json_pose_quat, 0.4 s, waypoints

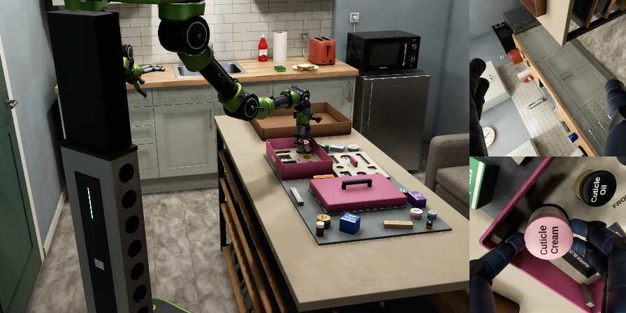R 742 -299 77, 0 0 -100, -100 -9 0, 45, tips 0 -31 145, 12 31 147, -12 31 147. L 498 350 315, 89 -10 -45, -36 45 -82, 126, tips 0 75 145, 12 -74 147, -12 -74 147. Base. Camera -1055 -1222 827, 75 54 -38, 58 -82 -2
{"right": {"position": [0.742, -0.299, 0.077], "rotation": [0.000, -0.737, 0.676, -0.002], "gripper": 0.045, "thumb": [0.000, -0.031, 0.145], "index": [0.012, 0.031, 0.147], "middle": [-0.012, 0.031, 0.147]}, "left": {"position": [0.498, 0.350, 0.315], "rotation": [0.423, -0.424, 0.739, -0.309], "gripper": 0.126, "thumb": [0.000, 0.075, 0.145], "index": [0.012, -0.074, 0.147], "middle": [-0.012, -0.074, 0.147]}, "base": [0.000, 0.000, 0.000]}

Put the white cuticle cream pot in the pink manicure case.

{"right": {"position": [0.741, -0.299, 0.071], "rotation": [0.001, -0.736, 0.677, -0.002], "gripper": 0.031, "thumb": [0.000, -0.023, 0.144], "index": [0.012, 0.025, 0.146], "middle": [-0.012, 0.024, 0.145]}, "left": {"position": [0.499, 0.350, 0.315], "rotation": [0.421, -0.428, 0.738, -0.308]}, "base": [0.000, 0.000, -0.001]}
